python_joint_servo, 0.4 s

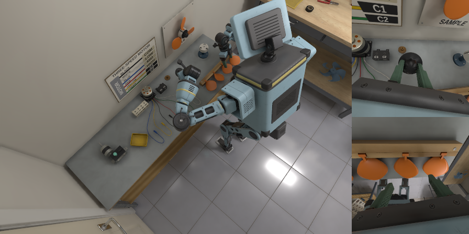R joints 115 16 -95 101 -70 97 61, 366 -50 90, -36 -17 -92, 40 -91 1, 89. L joints 88 78 -54 137 -118 76 55, 466 324 182, 65 -5 -76, -7 -100 0, 32. Torso joints 432. Base. Camera -203 843 1406, 32 -22 -92, -62 -78 -3
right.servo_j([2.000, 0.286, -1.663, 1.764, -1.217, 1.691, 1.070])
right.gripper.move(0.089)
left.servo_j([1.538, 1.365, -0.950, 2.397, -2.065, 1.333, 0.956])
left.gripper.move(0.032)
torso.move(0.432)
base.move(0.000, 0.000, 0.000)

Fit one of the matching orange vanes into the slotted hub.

right.servo_j([1.921, 0.324, -1.688, 1.741, -1.161, 1.623, 1.241])
left.servo_j([1.538, 1.366, -0.950, 2.397, -2.064, 1.333, 0.956])
left.gripper.move(0.000)
